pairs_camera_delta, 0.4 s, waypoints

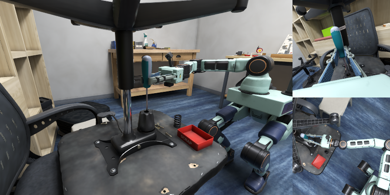R 10 -64 503, -64 25 -73, -77 -23 59, 21. Base. Camera 886, 0 -94 -33

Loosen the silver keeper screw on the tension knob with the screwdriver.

position x=+2 y=-1 z=-3 rotation rx=-0.5 ry=+28.0 rz=+9.9 grip=-21 | base forward=+0 left=+0 turn_left=+0.0
